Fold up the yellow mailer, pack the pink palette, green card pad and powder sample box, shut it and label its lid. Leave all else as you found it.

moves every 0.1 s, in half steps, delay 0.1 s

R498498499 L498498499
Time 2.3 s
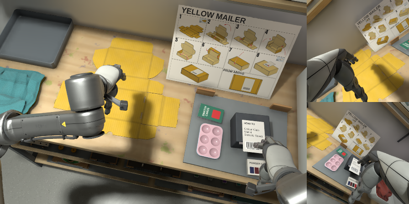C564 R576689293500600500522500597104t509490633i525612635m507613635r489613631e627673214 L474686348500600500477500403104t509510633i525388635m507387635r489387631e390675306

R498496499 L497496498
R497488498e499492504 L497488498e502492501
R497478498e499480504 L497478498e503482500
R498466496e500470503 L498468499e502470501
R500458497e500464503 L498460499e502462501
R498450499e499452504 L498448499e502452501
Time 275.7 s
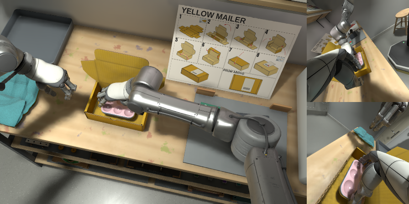C564 R472734358500600500403500522104t508485631i525620632m507618634r489614630e566667303 L427701355500600500400500505029t515472634i526427636m507427635r490456571e354646287

R501532496t500524503
R501518496t500524503
R502508497t500524503
Rt500524503
Rt500523503
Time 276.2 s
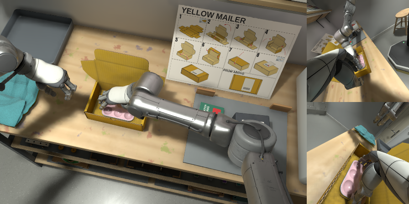C564 R472738358498600501403498523104t508485631i525619632m507618634r489614630e566669302 L427701355500600500400500505029t515472634i526427636m507427635r490456571e354646287

Rt500523502r500491503
R501498498500500500500t500523502
Rt500523502r500492502
Rt499521502i499479504m500486502r500497501
Rt498516501m500481502r500501499
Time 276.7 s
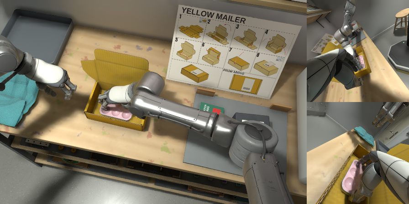C564 R472738358496600501403496523098t510496633i524599638m506621633r489606633e567670302 L427701355500600500400500505029t515472634i526427636m507427635r490456571e354646287

Rt499519504i500486498m500472502
Rt499522504m500474502
Rt499524504i500492499r500498500
Rt499523503i500497500m500480502
R504508495498500493500t499510502i500499500m500490502r500499500
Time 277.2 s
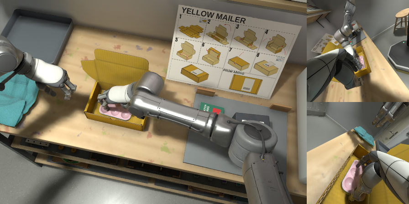C564 R471738358496600502403496523095t509495634i524592636m506619633r489606632e567670302 L427701355500600500400500505029t515472634i526427636m507427635r490456571e354646287

R504510495t500499500i500500501m500499500r500502500
R504512495498500493500i500500501m499500500
R505512496t500499500i499500500m500501500r500503500
Rt500499500i500500499m500501500
R504510495498500493500t500498499i500501499m500501499r500503500
R502510497t499495497i500506500m500504497r500506499
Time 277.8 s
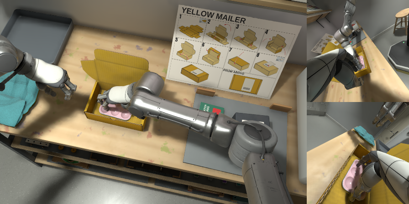C564 R472738358497600501403497523101t509492634i524595636m506623631r489609632e566670302 L427701355500600500400500505029t515472634i526427636m507427635r490456571e354646287

Rt499492496i500515500m500507495r500509496
Rt499490495i501524495m500510492
Rt499488495i501527489m500511489r500510494
Ri501521488m500509489r500509494
Rt499494498i500514491m500502498r500508495
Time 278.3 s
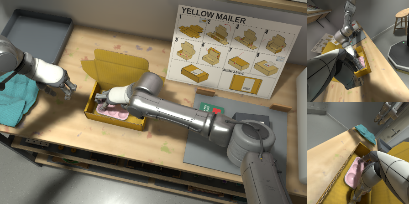C564 R472739358499600500403499523104t507478627i525622631m506635619r489621626e565670302 L427701355500600500400500505029t515472634i526427636m507427635r490456571e354646287

Ri500506495m500497504
R502496497t500500499i500501497m500495506
R502480497i500501498m500496504
R502456497m500496503
R501432498i500497500
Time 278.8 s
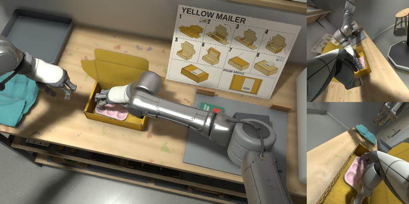C564 R472735358500600500403500523104t507477626i525629626m506632623r489627623e567668303 L427701355500600500400500505029t515472634i526427636m507427635r490456571e354646287

R500414497m500497502
R504406495m500497502
R510404493m500497502
R537420480m500497502
R570442463e580470490
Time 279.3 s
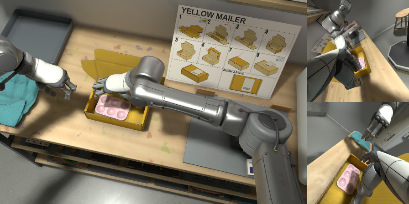C564 R473715357500600501403500523104t507477626i525626626m506628625r489627622e572660306 L427701355500600500400500505029t515472634i526427636m507427635r490456571e354646287

R602466447497502500500m500499501e607482470
R621482438
R629492444498502499500
R631496458498502499500
R632498484
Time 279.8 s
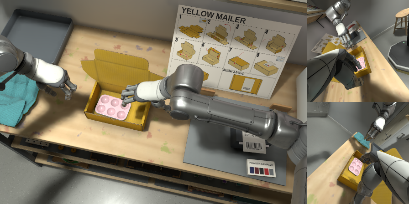C564 R505708344500600501403499525104t507477626i525626626m506626627r489627622e605655293 L427701355500600500400500505029t515472634i526427636m507427635r490456571e354646287

R636500509497502500500
R637502528
R640502537498502499500
R638502539498502499500
R637502538498504499500
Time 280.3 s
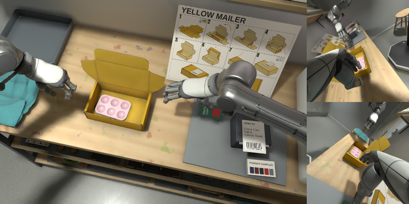C564 R540708351500600501404499527104t507477626i525626626m506626627r489627622e622648281 L427701355500600500400500505029t515472634i526427636m507427635r490456571e354646287

R614516531
R584536521e507502490
R549560512
R521576506
R504564498
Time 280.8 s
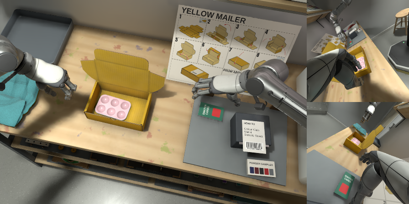C564 R559717356499600500404499528104t507477626i525626626m506626627r489627622e625648277 L427701355500600500400500505029t515472634i526427636m507427635r490456571e354646287

R500528497
hold
R501498496
hold
hold
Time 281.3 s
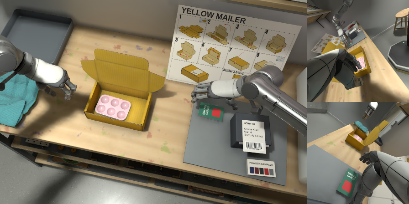C564 R559723356500600500404500528104t507477626i525626626m506626627r489627622e624652277 L427701355500600500400500505029t515472634i526427636m507427635r490456571e354646287

R501506498t500503501i500499501m500498502r500498502
R501514498t501506503i500496504m500495504r500495504
R502518497t501509505i500492506m500492506r500491506
R502516497t501510505i500490506m500490506r500490506
R500516497t501505502m500494503r500494503
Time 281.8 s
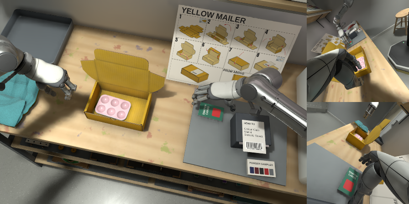C564 R559727356500600500404500528104t508484630i525620631m506620632r489620628e623654277 L427701355500600500400500505029t515472634i526427636m507427635r490456571e354646287

R500516497t500500499i500494503m500495503r500495503
R500518497t500498499m500497501
R502518497t500502501r500498501
R502520497500498500500t500503502
R502522497t500502500i500498500m500499500
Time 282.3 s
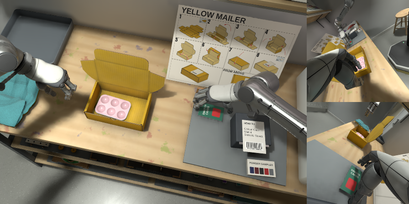C564 R559732356500600500404500527104t509488632i525612635m506612635r489613631e621657277 L427701355500600500400500505029t515472634i526427636m507427635r490456571e354646287

R500524497t500509502i500495502m500497501
R500524497t500501501i500501500m500501500
R500514497t500500501m500501500
Rt500497500
hold
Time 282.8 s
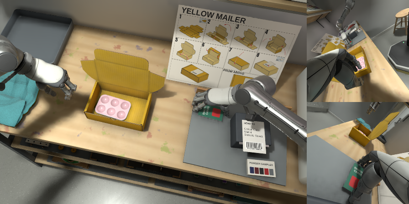C564 R559737356500600500404500527104t509490633i525612635m506612635r489613631e620660277 L427701355500600500400500505029t515472634i526427636m507427635r490456571e354646287

hold
Rt500503501i500496501m500497500r500496500
Rt501506501i500492501m500493500r500493500
Rt501509501i500490500m500490500r500491500
R501498498t502510500i500490499m500490500r500490500
Ri500495500m500490500r500490500
R501498498t500503501i500498501m500499500r500495500
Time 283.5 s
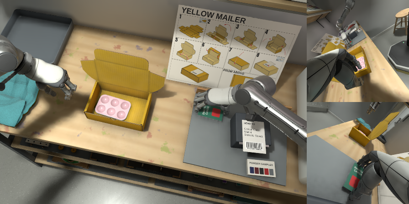C564 R559737356500600500404500527089t510497633i525601635m506602635r489602631e620660277 L427701355500600500400500505029t515472634i526427636m507427635r490456571e354646287

Rt500515502i500494501m500499500r500499500
Rt501527502i500489501m500496500r500498500
Rt501530501i499486501m500493500r500496500
Rt501528501i499485501m500492500
Rt501527500
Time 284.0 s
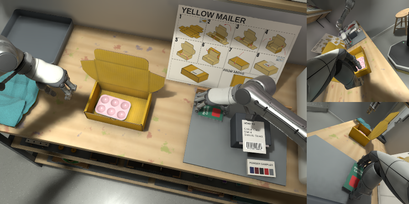C564 R559737356500600500404500527087t510499634i525601636m506602635r489601631e620660277 L427701355500600500400500505029t515472634i526427636m507427635r490456571e354646287

Rt501527500
Rt501527500
Rt501527500
Rt501527500r500495501
Rt501527500
Rt501527500
R501492498t500527500r500496500
R502474497t500527500
R501448496t500527500e512470504
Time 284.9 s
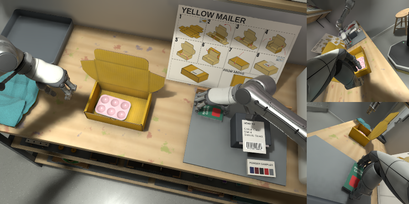C564 R559735356500600500404500527087t510499634i525601636m506602635r489602631e620659277 L427701355500600500400500505029t515472634i526427636m507427635r490456571e354646287

R500422497t500527500e518456503
R497404498t500527500e518448506
R489406494500500500500t500527500
R473420490t500527500
R445446484t500527500
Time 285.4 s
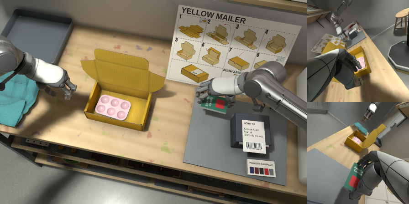C564 R557716356500600501404500527087t510499634i525601636m506602635r489602631e625649277 L427701355500600500400500505029t515472634i526427636m507427635r490456571e354646287

R421468478t500527500
R402486474500498500500t500527500
R394494471t500527500
R390496470500498503500t500527500
R390496470500498503500t500527500
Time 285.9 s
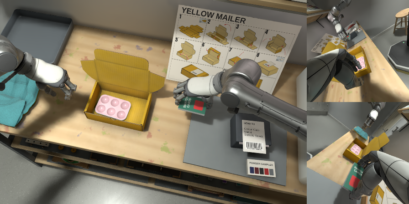C564 R534710350501600500404501527087t510499634i525601636m506602635r489602631e620648282 L427701355500600500400500505029t515472634i526427636m507427635r490456571e354646287

R393496472t500527500
R395498476500498500500t500527500e440520543
R397504488t500527500e432516547
R399508502502498501500t500527500
R401514518502498501500t500527500
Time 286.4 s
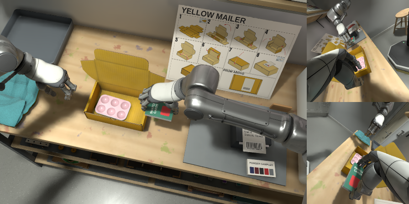C564 R504710346501600500403501525087t510499634i525601636m506602635r489602631e602654295 L427701355500600500400500505029t515472634i526427636m507427635r490456571e354646287

R406518529t500527500
R408520536502498501500t500527500
R408520539t500527500
R407520540502498501500t500527500
R415518536t500527500
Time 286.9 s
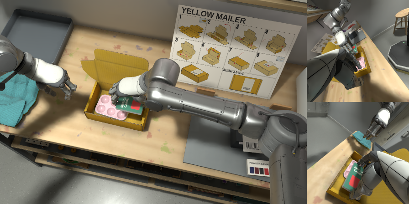C564 R481716354501600499403501523087t510499634i525601636m506602635r489602631e583658303 L427701355500600500400500505029t515472634i526427636m507427635r490456571e354646287

R450510520t500527500
Rt500527500
R506496499t500527500
Rt500527500
R501498498502500501500t500527500
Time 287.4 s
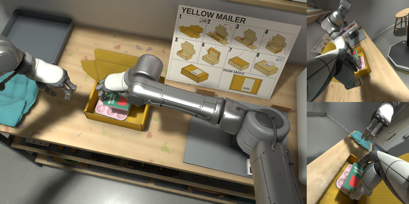C564 R472718358500600500403500523087t510499634i525601636m506602635r489602631e570659306 L427701355500600500400500505029t515472634i526427636m507427635r490456571e354646287

Rt500527500
R501518498t500527500
R503548500t500527500r500495501
R504566501t500527500
R504568501t500527500
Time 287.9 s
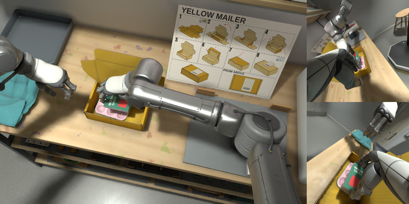C564 R472724358500600500403500523087t510499634i525601636m506602635r489602631e569661306 L427701355500600500400500505029t515472634i526427636m507427635r490456571e354646287

R501554498t500527500r500496500
R502540497t500527500
R502520497t500527500
Rt500527500
Rt500527500
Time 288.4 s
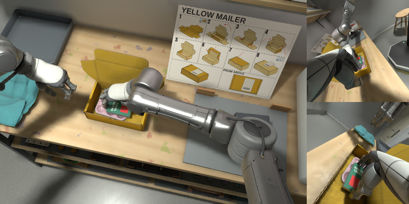C564 R472736359500600500403500523087t510499634i525601636m506602635r489602631e566668303 L427701355500600500400500505029t515472634i526427636m507427635r490456571e354646287

R501498498t500527500
Rt499527500
Rt499526501
Rt500512501i500493501m500496500r500498500
Rt500500499i500501500m500501500r500501500
Rt500499500
Ri500501500m500501500r500501500
Rt500500501i500501500m500501500r500501500
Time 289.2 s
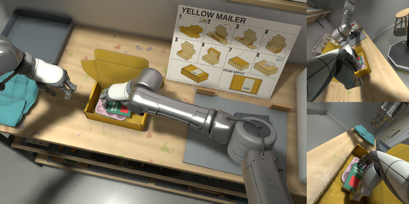C564 R472736359500600500403500523091t510496633i525603636m506603635r489603631e566668303 L427701355500600500400500505029t515472634i526427636m507427635r490456571e354646287

Rt500500501i500502500m500502500r500502500
Rt500497500i500503500m500503500r500504500
Rt500498500m500503500r500503500
Ri500502500m500503500r500504500
Ri500502500
Rm500502500
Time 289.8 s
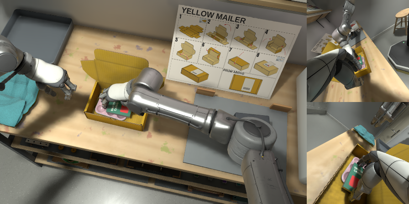C564 R472736359500600500403500523098t509494634i525607636m506607636r489608631e566668303 L427701355500600500400500505029t515472634i526427636m507427635r490456571e354646287

hold
R501480496
R501452496e508472513
R502424497
R502406497
R512406491
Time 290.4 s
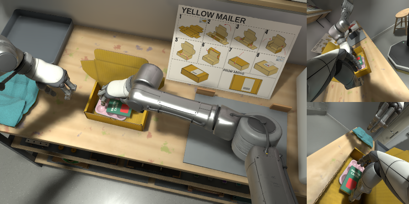C564 R472725359500600501403500523099t509494634i525608636m506609636r489609631e569661306 L427701355500600500400500505029t515472634i526427636m507427635r490456571e354646287

R530416483
R561442466
R594466451500496500500
R616484439e612488461
R622490434497496500500
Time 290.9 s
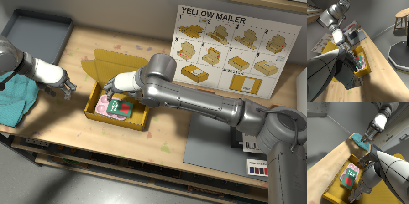C564 R483709353500600501403500522099t509494634i525608636m506609636r489609631e584656304 L427701355500600500400500505029t515472634i526427636m507427635r490456571e354646287

R624492435497496500500
R625496436497494498500
R626498439
R624500441497496500500
R627502440497496500500
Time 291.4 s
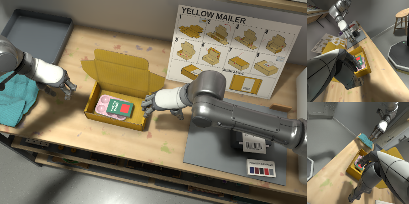C564 R518707336500600501402500519099t509494634i525608636m506609636r489609631e619651282 L427701355500600500400500505029t515472634i526427636m507427635r490456571e354646287

R629502442498496499500
R627502440498496499500
R627502440498496499500
R627502440497496500500
R629504442496496499500e551446406
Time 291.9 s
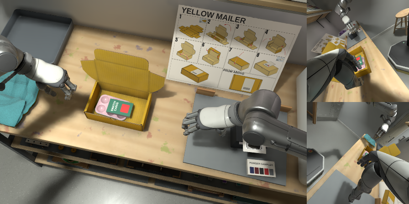C564 R551708321500600501401500515099t509494634i525608636m506609636r489609631e640640256 L427701355500600500400500505029t515472634i526427636m507427635r490456571e354646287

R626502442498496499500e541442408
R628502443498496499500e533446410
R626502442498496499500e524452415
R626504442498496499500e519450422
R607516450498496499500
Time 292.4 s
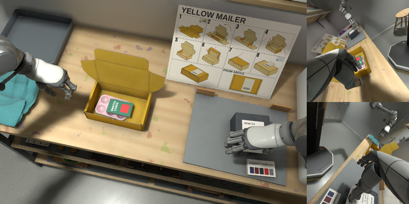C564 R583708306500600501401499511099t509494634i525608636m506609636r489609631e648626232 L427701355500600500400500505029t515472634i526427636m507427635r490456571e354647287

R579534464
R547558480
R522578491
R505564496
R501530496
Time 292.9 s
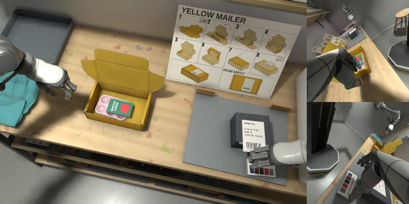C564 R598722300499600500400499510099t509494634i525608636m506609636r489609631e648630229 L427701355500600500400500505029t515472634i526427636m507427635r490456571e354647287

hold
hold
hold
hold
R500500500
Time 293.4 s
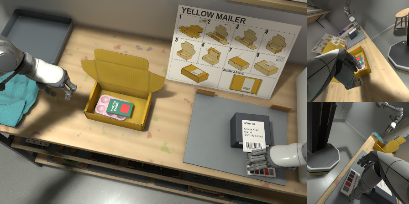C564 R598723300500600500400500510099t509494634i525608636m506609636r489609631e648631229 L427701355500600500400500505029t515472634i526427636m507427635r490456571e354647287

hold
R498500499
hold
R498498499
hold
R498502499t500497499i500503499m500503499r500503500
R500514497t499495498i500506498m500505499r500506499
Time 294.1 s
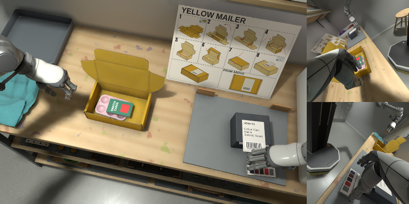C564 R598724300500600500401500510099t509494634i525608636m506609636r489609631e648631229 L427701355500600500400500505029t515472634i526427636m507427635r490456571e354647287

R498526496m500505499
R498532496
R497532498i500501500m500501500
R497530498
R497530498
